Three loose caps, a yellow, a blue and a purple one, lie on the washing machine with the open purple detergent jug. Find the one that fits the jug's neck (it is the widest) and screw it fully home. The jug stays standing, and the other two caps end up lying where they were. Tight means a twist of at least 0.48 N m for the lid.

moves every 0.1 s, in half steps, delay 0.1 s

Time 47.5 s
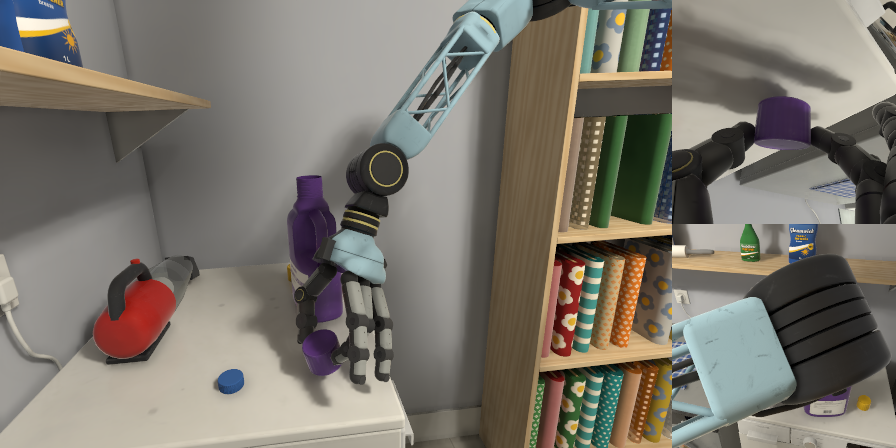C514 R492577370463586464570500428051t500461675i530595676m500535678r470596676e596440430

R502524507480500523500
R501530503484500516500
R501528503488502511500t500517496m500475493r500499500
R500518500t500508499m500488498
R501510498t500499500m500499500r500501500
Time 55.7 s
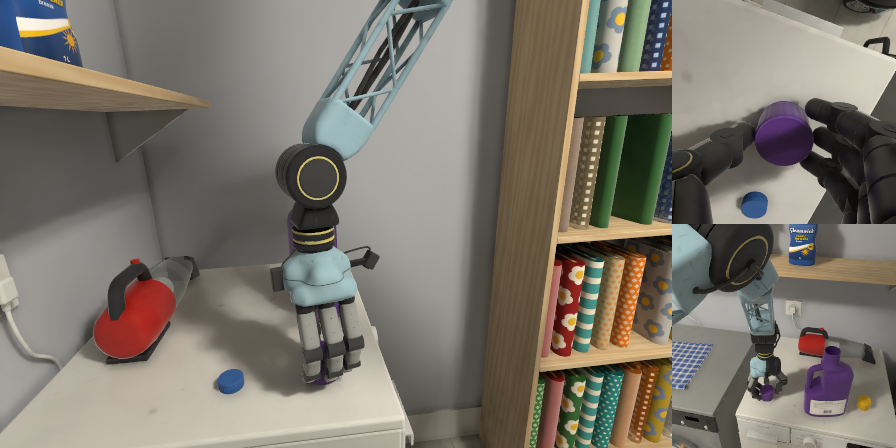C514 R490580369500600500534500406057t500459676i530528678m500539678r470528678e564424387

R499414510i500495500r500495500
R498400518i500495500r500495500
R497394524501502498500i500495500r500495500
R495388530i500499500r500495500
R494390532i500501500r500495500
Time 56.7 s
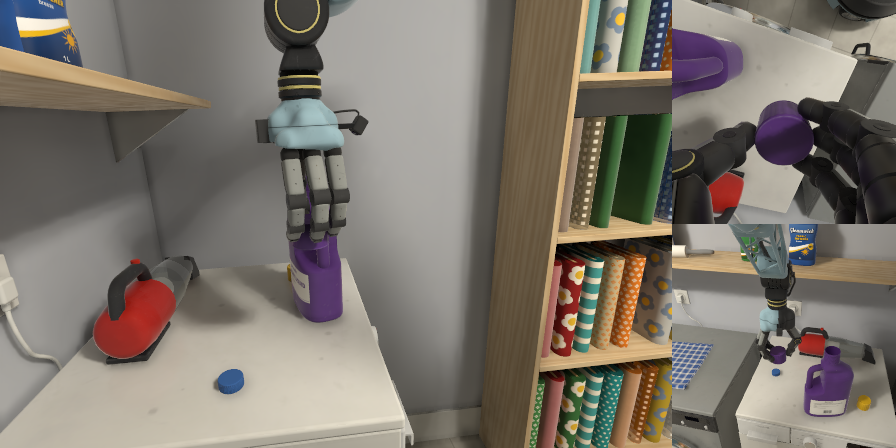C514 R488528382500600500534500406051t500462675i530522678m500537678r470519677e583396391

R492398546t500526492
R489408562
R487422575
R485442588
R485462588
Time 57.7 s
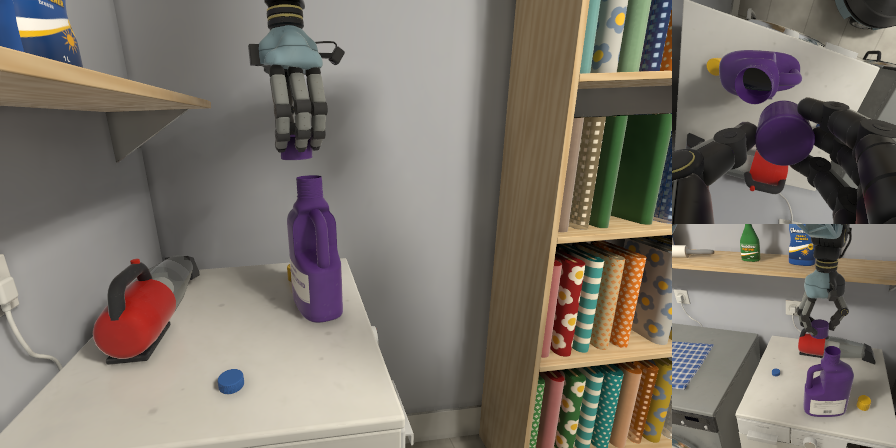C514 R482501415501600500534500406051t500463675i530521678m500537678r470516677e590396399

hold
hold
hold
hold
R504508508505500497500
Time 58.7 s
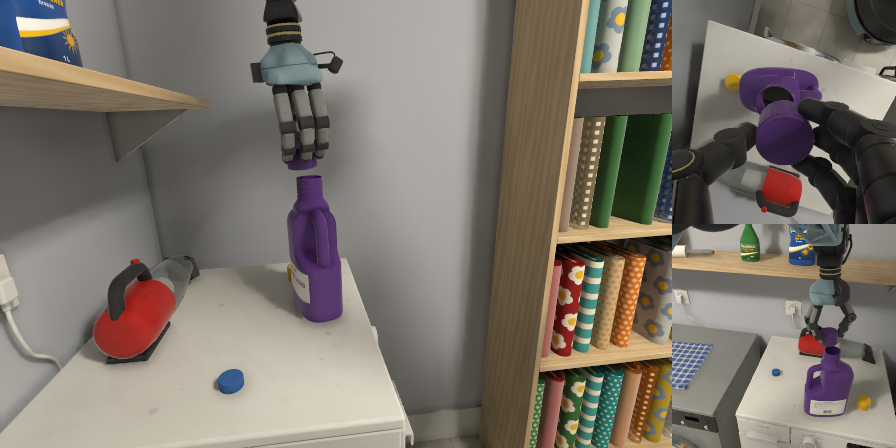C514 R483506422506599509534507406051t500463675i530521678m500537678r470517677e587399398

R508522513510500495500
R506518508
R505512506
R506504508
R504500508
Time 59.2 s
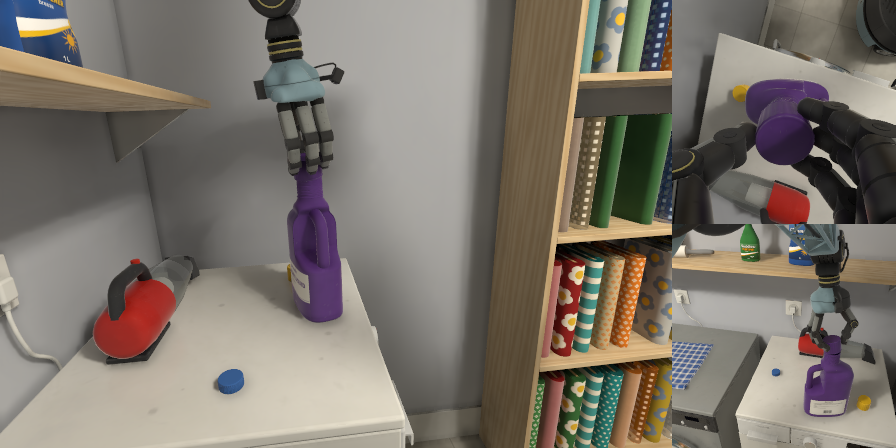C514 R485512426509598517534513407051t500463675i530521678m500537678r470517677e584400396

R504500508
R504504508497500501500
R504506508494500505500
R504508508489500507500
R504508508487500508500
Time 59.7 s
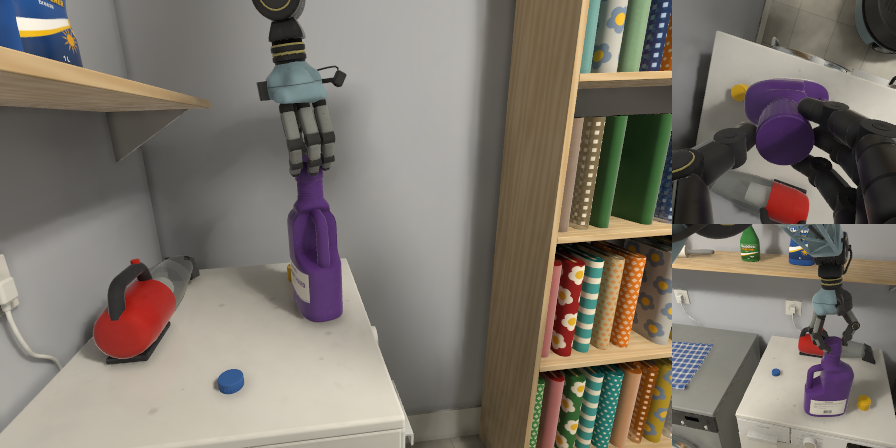C514 R486513426508599514534510407051t500463675i530521678m500537678r470518677e585400398

R506510508485500508500
R504512508484500510500
R503510505
hold
hold
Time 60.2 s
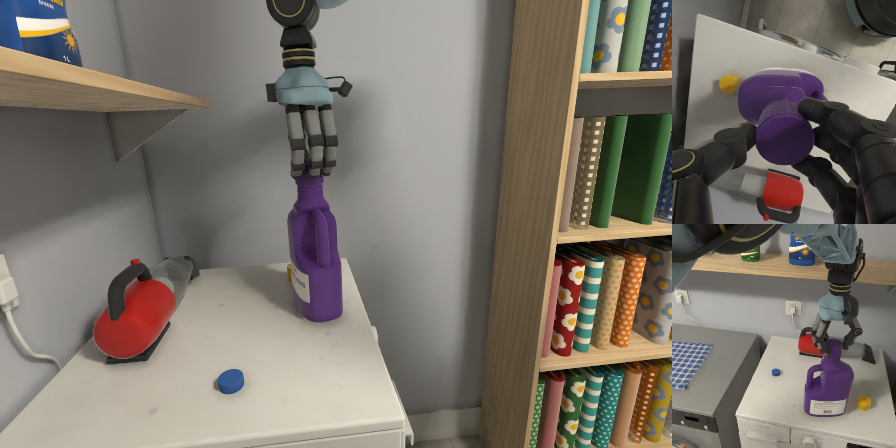C514 R486515427501600503534502406051t500463675i530521678m500537678r470518677e590402405

R500500500500500500500
hold
R501504503497500501500
R501514503495500503500
R503522503
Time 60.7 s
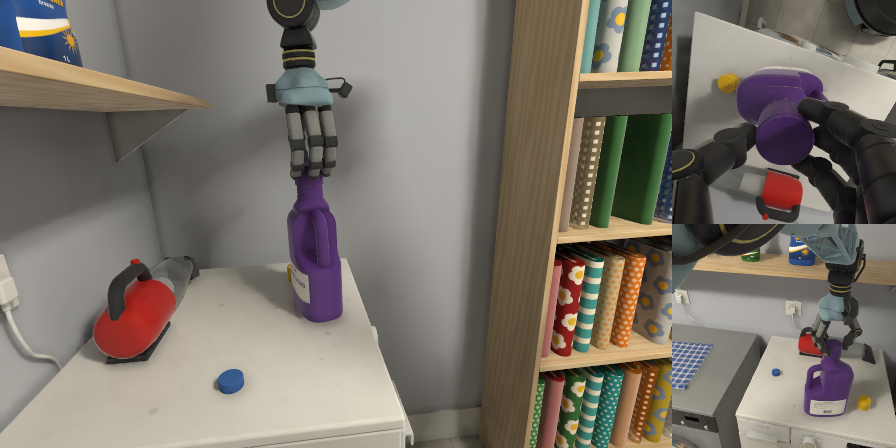C514 R486515427501600502534502406051t500463675i530521678m500537678r470518677e590402405

R501524503
R502522501
R502520501
R502514501500520500500
R501508503500556500500r500490497
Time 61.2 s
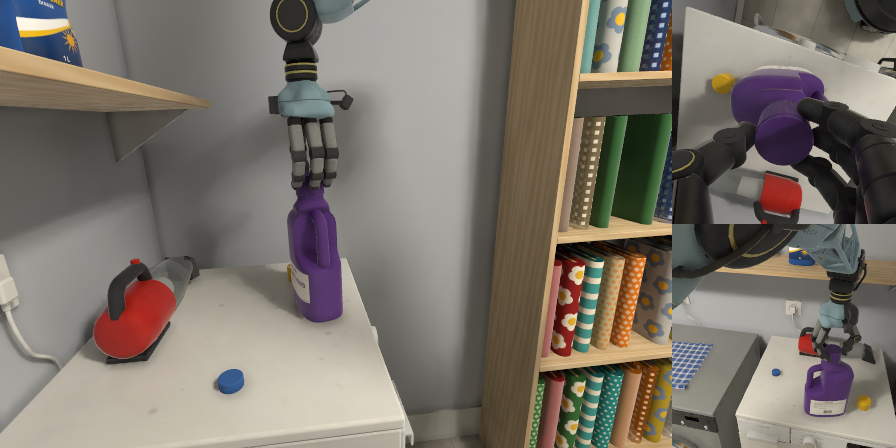C514 R486521427500600500533500406051t500462676i530521678m500536678r470517677e590405407

R501510503502586501500
R501510503502598501500
R502510501503598499500
R501510503503598499500
R502510501503598499500
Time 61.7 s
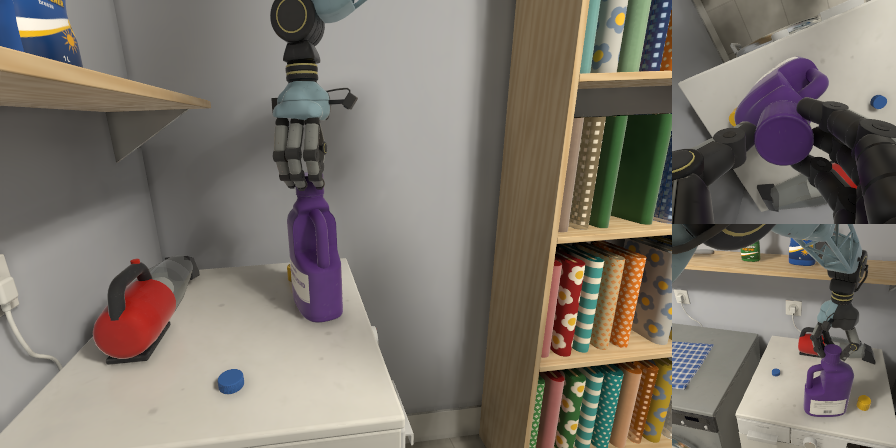C514 R486521428500600499460499408051t500462676i530521678m500536678r470517677e587402402

R502510501503600499500
R501510503503600497500
R502510501503602497500
R504510501501602496500
R504510501501602498500
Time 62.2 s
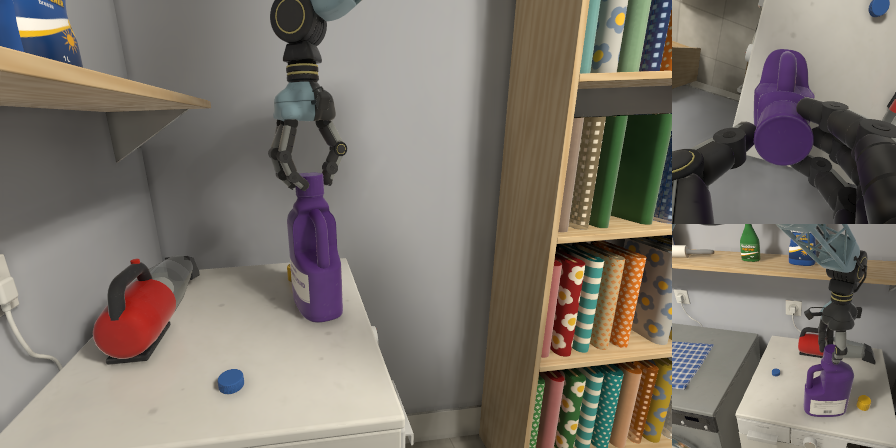C514 R486521428499600500404499472051t500462676i530521678m500536678r470517677e583399394

R504510501501602496500
R504510501501602496500
R504510501501602496500
R504510501501602496500
R502510501499602496500
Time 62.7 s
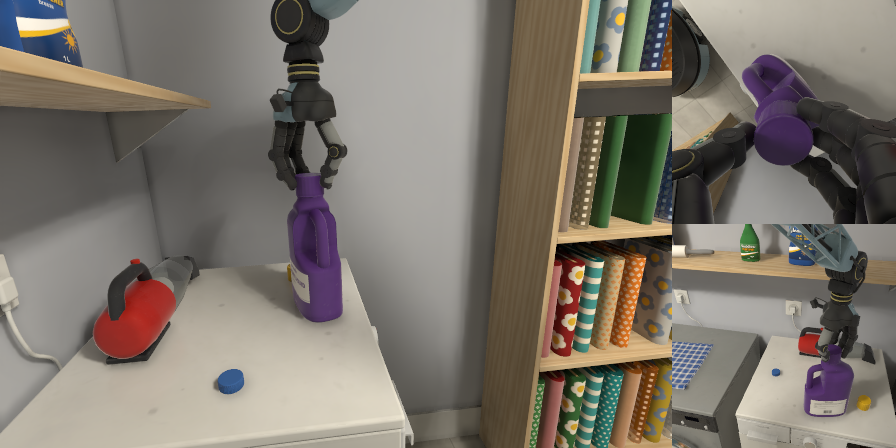C514 R486521428499600500418499557051t500462676i530521678m500536678r470517677e579397385

R502510501499602497500
R504510501499604497500
R503510499499604497500
R503510499499602497500
R503510499499602497500r500491498
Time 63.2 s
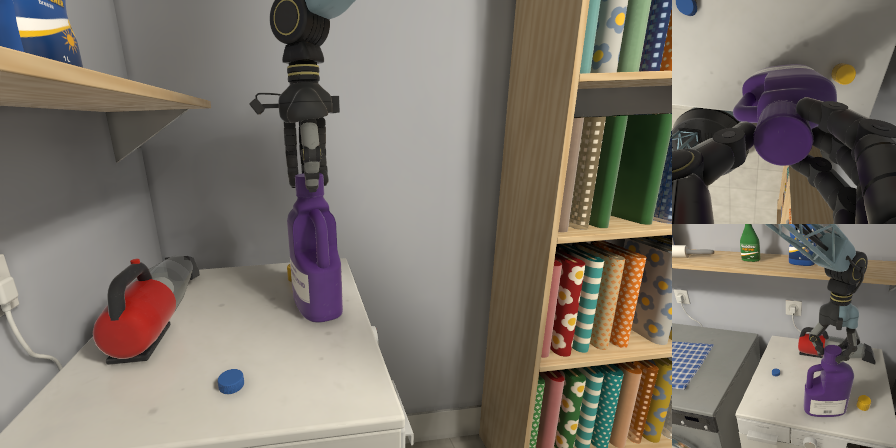C514 R486521428499600500484499599051t500462676i530520678m500536677r470517677e574397376

R503510499499602497500
R501514498498596499500
R501522498500576500500
R502530501498556499500
R502538501498546499500t500528491i500485495m500487497r500488495
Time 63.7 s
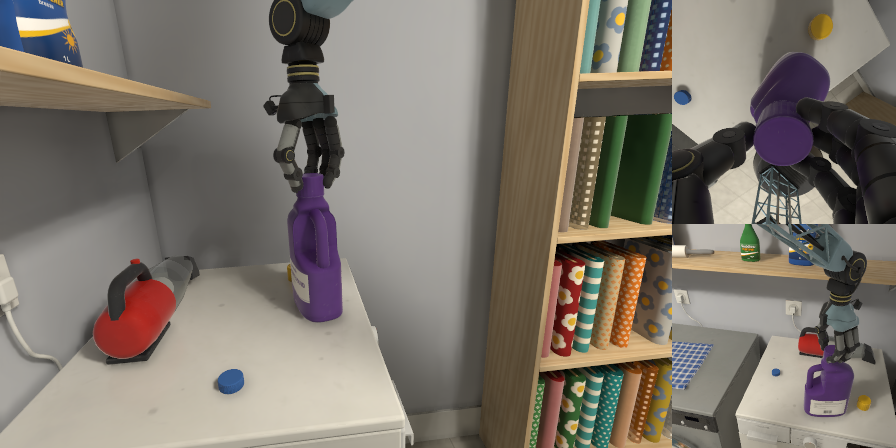C514 R487522428500600501565499576051t500462676i530520678m500535677r470517677e569398368

R502544501498544499500
R501548498498544499500
R500550500498544499500
R500552500499546497500
R500552500499546497500
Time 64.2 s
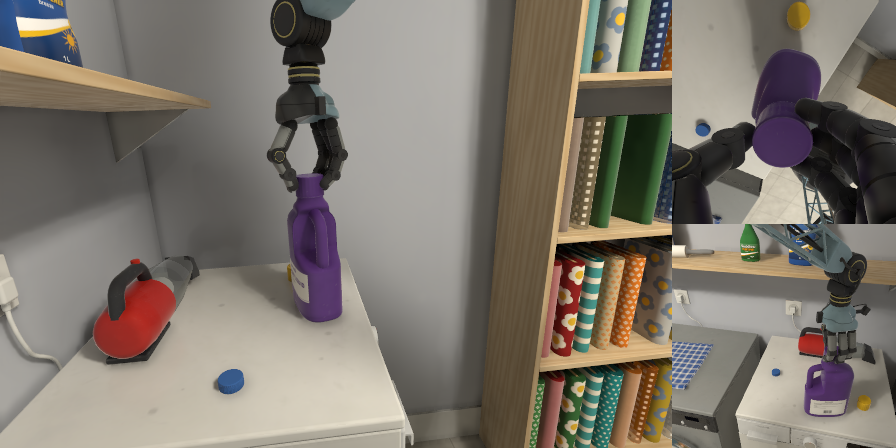C514 R487522428499600501588501548051t500461675i530519676m500535677r470516675e567400365

R501552498499548497500
R503552499499544497500
R503552499497528497500
R503550497497514497500
hold
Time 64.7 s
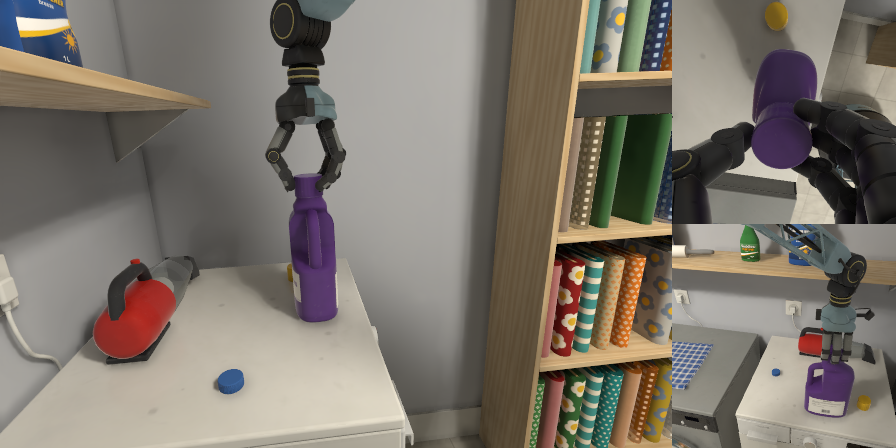C514 R486523428499600501598501521051t500461675i530517675m500534676r470516675e565401362

R503550497
hold
R503542499
R503530499t500526493i500489498m500489498r500490498
R502516501499504497500t500512498i500495499m500495500r500495499
R502506501500500500500t500499500i500499500m500499500r500499500
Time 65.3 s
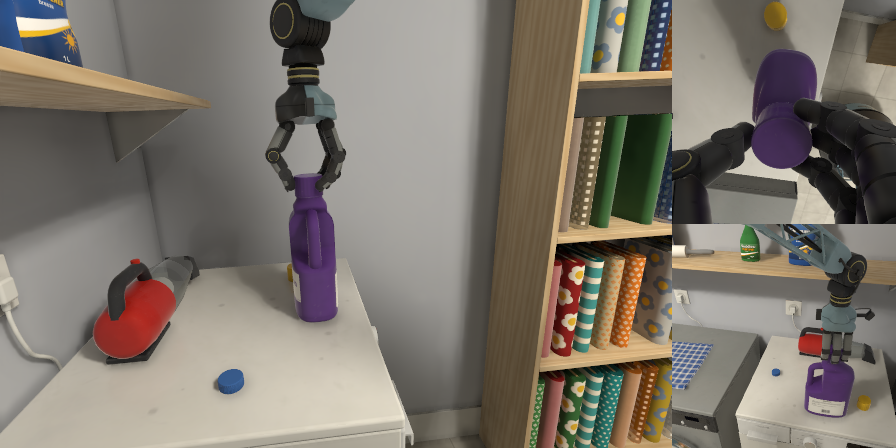C514 R486522428499600501598501521051t500461675i530518676m500534677r470516676e565401362

R502502501i500500499m500500499r500500499
Rm500501500r500501500
R500502500t500501500i500501500m500501500r500502500
Rt500499500i500502500m500502500r500503500
Rt500495500i500508501m500506500r500509501
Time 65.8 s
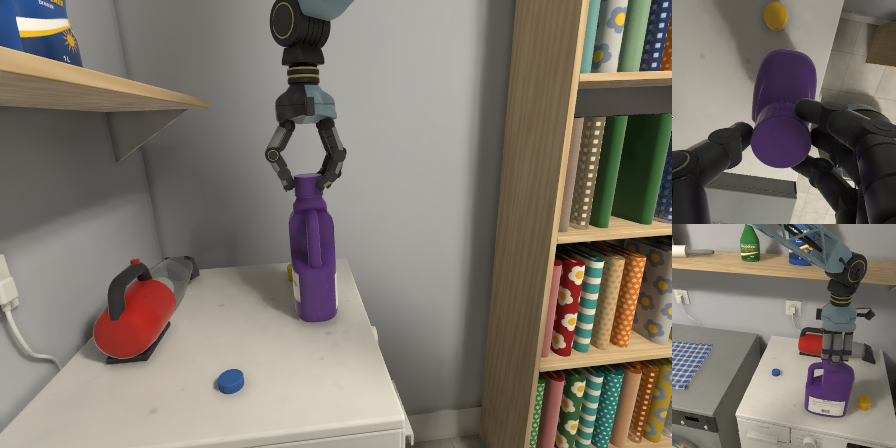C514 R486522428499600501598501521055t500458675i530518675m500536677r470517675e566400362

Rt500490500i500519502m500510501r500519502
R500490500t500487500i500524502m500512501r500528502
R501472498t500487501i500525502m500513501r500526502
R503450499t500492501i500516501r500516501
R503434499t500497500m500504500e515474486
